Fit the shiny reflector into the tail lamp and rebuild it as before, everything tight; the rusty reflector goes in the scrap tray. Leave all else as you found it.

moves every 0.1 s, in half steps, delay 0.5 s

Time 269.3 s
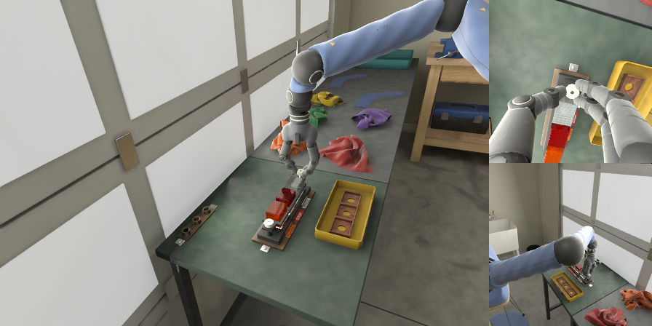C530 R534639471501600499595499469012t500482676i515517678m485517678e639525481

hold
R500498500
hold
R496496497
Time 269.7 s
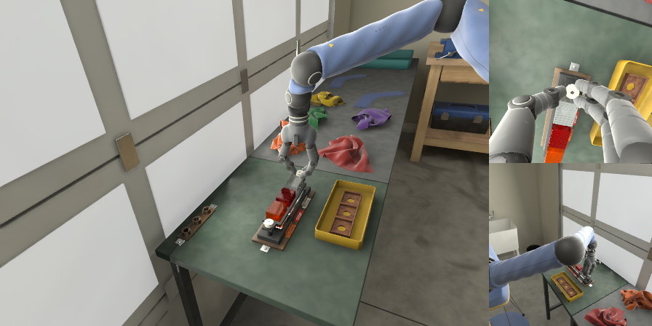C530 R533640470501600500595499469012t500482676i515517678m485517678e638525481

R496498497
R500502496
R503504496
R501508497
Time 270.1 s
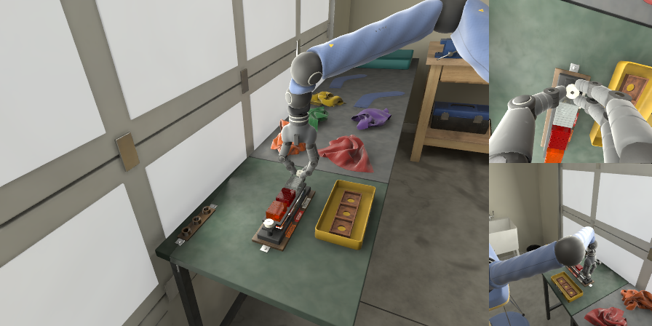C530 R533640471501600499595499469012t500482676i515517678m485517678e638525481

R501508497
R501506497
R501504497
hold
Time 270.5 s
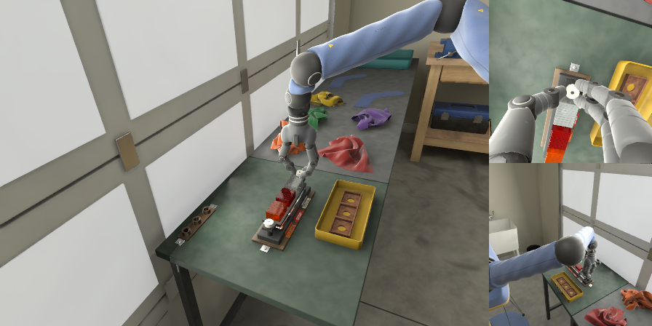C530 R533640471501600499595499469012t500482676i515517678m485517678e638525481

hold
Rt500506498i500495499m500496499
R499498498t500499500i500499500m500499500
Rt500498500i500501500m500501500
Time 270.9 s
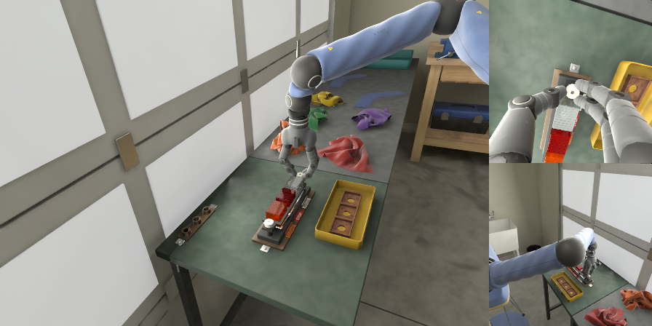C530 R533643471501600500595499469012t500482676i515518678m485517678e637526482

R501498497500502500500t500497500i500503500m500502500
R503496496500512500500t500496500i500504500m500503500e500500500
R505492493500522500500t500493500i500508500m500508500
R508488477500524500500t500494500
R516490471500520500500t500495500i500504500
R534492508m500502500
R546496557
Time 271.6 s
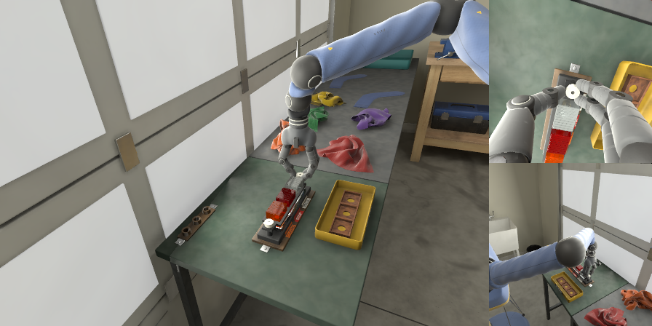C530 R533642471501600499595499468017t500480676i515519678m485519678e637527482

R521498578e523512512
R478500563t500503500e478506498
R447498500t500501500e447498486
R447498442502500499500e446496485
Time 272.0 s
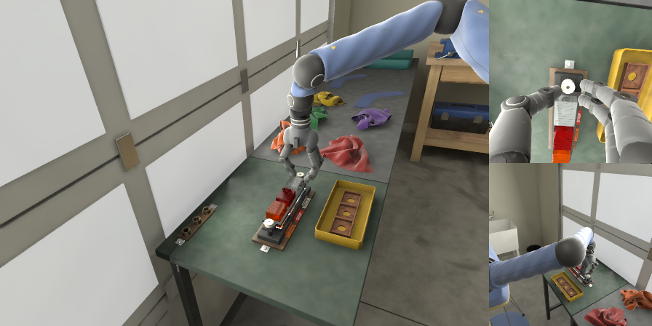C530 R535641468501600499589499454033t500471677i515527678m485526678e639526482

R484494417
R520496429m500490498
R551498492
R553496553e556512519
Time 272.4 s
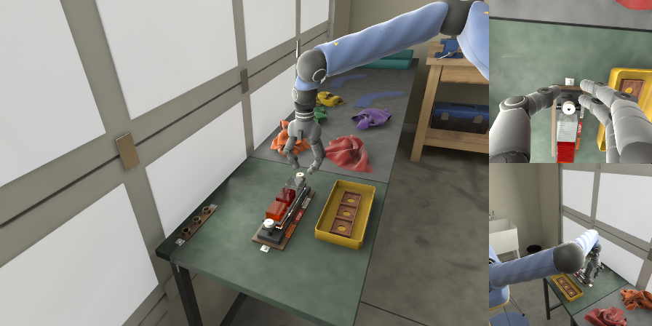C530 R538641481501600498588499453033t500472677i515527678m485527678e643528484

R521500578e522510511
R477500561m500500501
R447498500m500501500
R447496442
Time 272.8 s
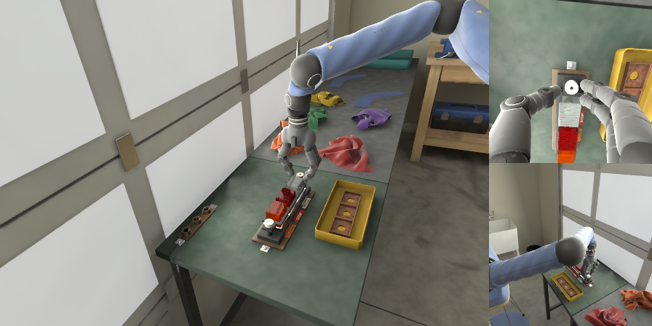C530 R534641468501600499588498453033t500472677i515527678m485528678e638526482

R484494417
R520496429m500489498e514498501
R551498492m500495499e548504512
R555498554m500498500e556512519
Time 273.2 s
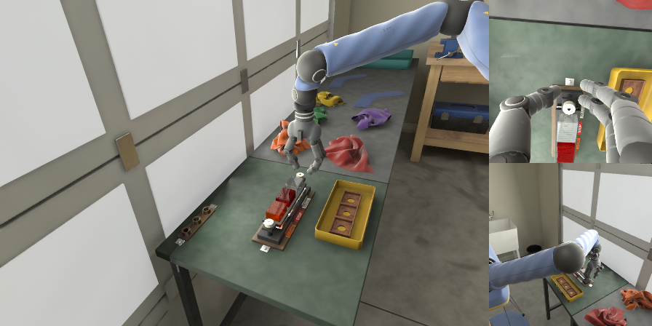C530 R538641481501600498588498453032t500472677i515527678m485526678e643528484

R521500578e524514514
R477500561e478510501
R447496500e446500489
R447494442e446496485
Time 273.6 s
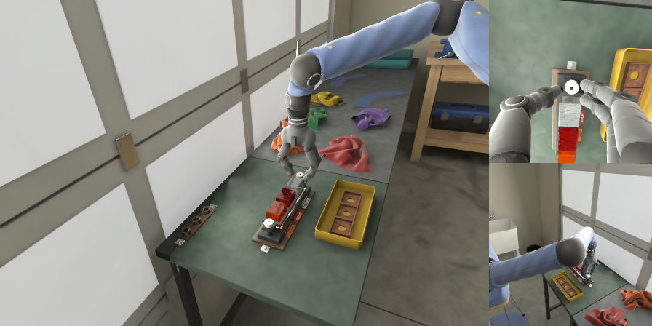C530 R534641468501600499588498453033t500472677i515527678m485528678e638527482

R484494417e477496492
R520498429m500490498e514502504
R549498493e548508517
R553498553m500499500e557514521
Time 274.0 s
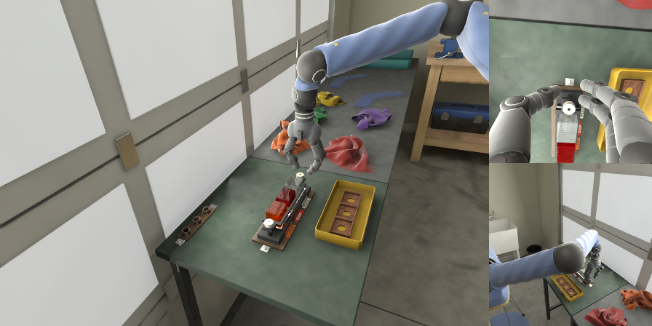C530 R538642481501600498588498453032t500472677i515527678m485526678e643528484

R521500578e524516514
R477500561e478510501
R449496499e448500488
R449494441e446496485
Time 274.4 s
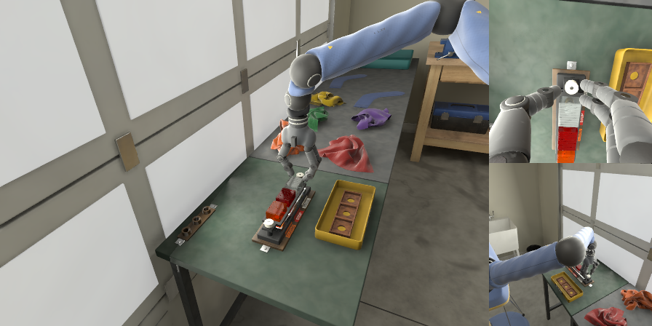C530 R534641468501600499588498453033t500472677i515527678m485527678e638526482

R484494417e477496492
R520498429m500491498e514500504
R549498493e545508516
R552496556e557514521
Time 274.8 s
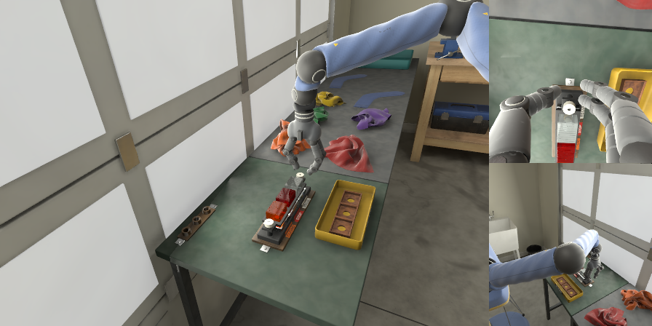C530 R538642481501600498588498453032t500472677i515527678m485526678e643528484

R521500578e523514512
R477500561
R446496498
R447494442
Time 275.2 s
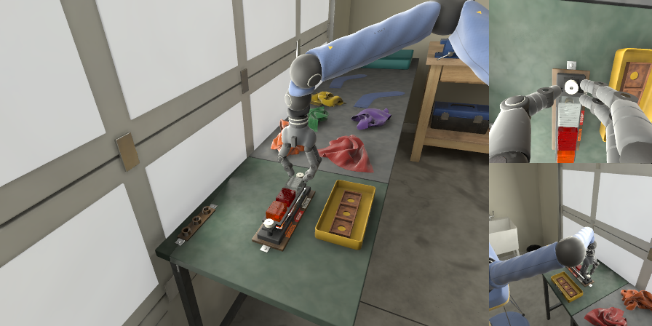C530 R534641468501600499588498453033t500472677i515527678m485527678e638527482

R485496419
R520500429m500491499e513498502
R549498493e546504513
R554496555m500499500e559512520
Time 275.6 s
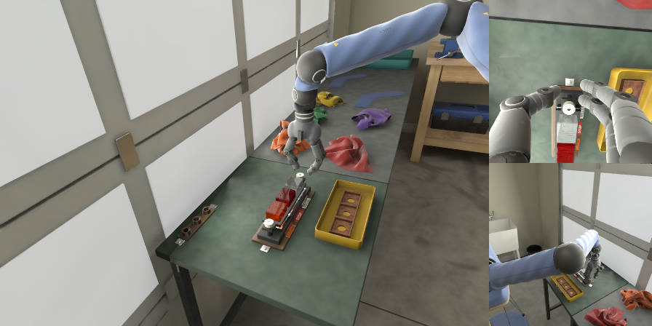C530 R538642481501600498588498453032t500472677i515527678m485526678e643528484

R521500578e526514513
R477498561
R449496499
R449496441
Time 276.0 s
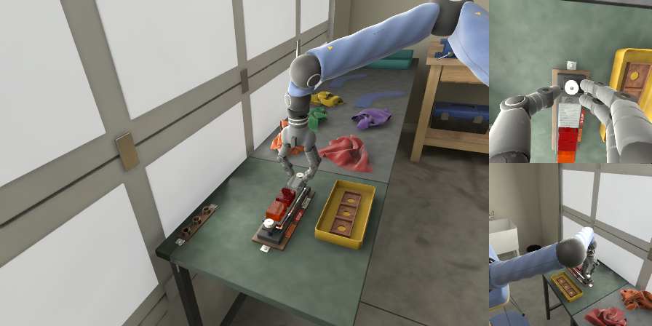C530 R534642468501600499588498453033t500472677i515527678m485527678e638527483

R484496417
R520498429m500491499e513498502
R549498493e546504513
R553498553m500499500e556512519
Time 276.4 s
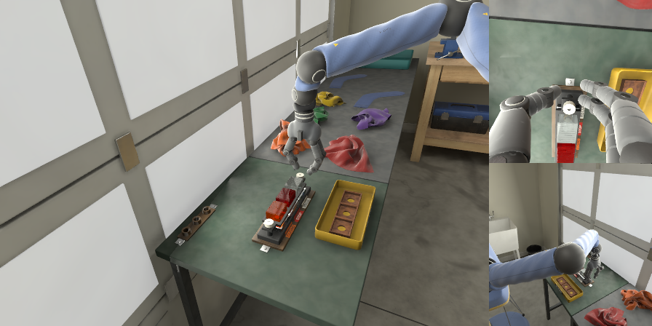C530 R538642481501600498588498453032t500472677i515527678m485526678e643529485

R521500578e523514512
R477498561e479508500
R447496500e448500488
R447496442e446496485
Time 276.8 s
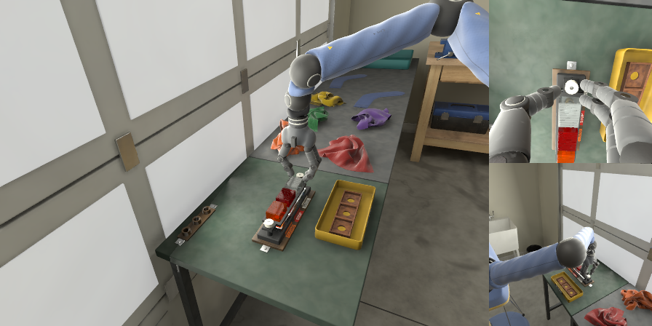C530 R534641468501600499588498453033t500472677i515527678m485527678e638527483

R484496417
R520498429m500491498
R549498493
R554498555
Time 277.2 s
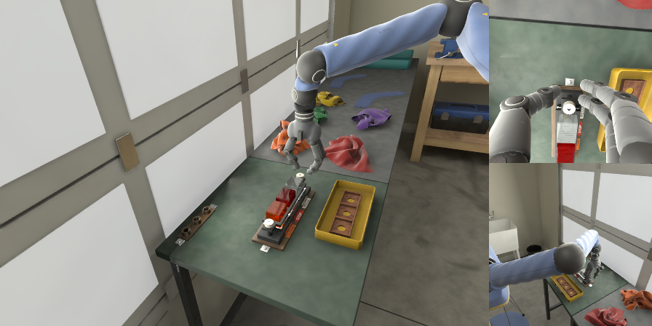C530 R538642481501600498588498453032t500472677i515527678m485526678e643529485

R521500578e525512511
R477498561e478504498
R448496497e448498488
R449496441e446496485
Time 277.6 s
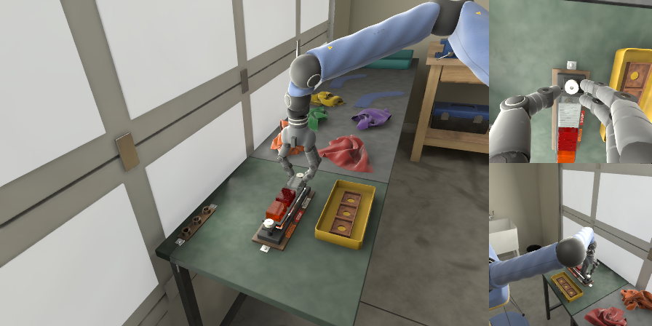C530 R534641468501600499588498453033t500472677i515527678m485528678e638527483

R485496419e477496492
R514500423m500492499e505500502
R523498455
hold
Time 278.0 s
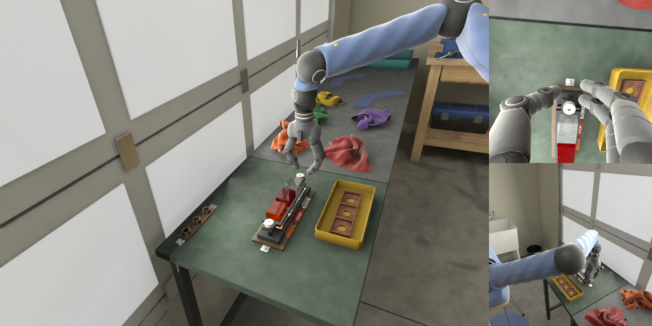C530 R538642481501600498588498453032t500472677i515527678m485526678e643529485

R503498496
Rm500501500
R504498503
R527496536
